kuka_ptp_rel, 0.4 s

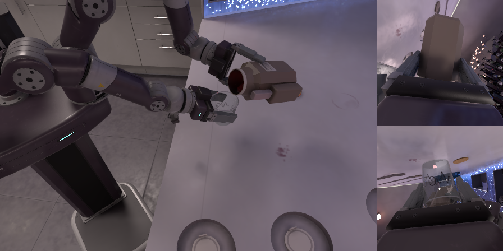R joints -70 62 14 56 3 -14 -2, 316 494 137, 32 82 -47, -93 37 1, 77. L joints 79 33 16 120 -60 -73 -67, 324 579 218, 91 36 -20, 9 30 95, 92. Torso joints 842. Camera 693 122 683, -55 34 -76, 59 81 -6

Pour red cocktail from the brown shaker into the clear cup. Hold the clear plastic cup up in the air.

R: GRIP(72.8)
L: PTP_REL {A1 0.03, A2 -0.03, A3 0.03, A4 0.06, A5 -0.01, A6 -0.04, A7 -0.06}
L: GRIP(81.6)
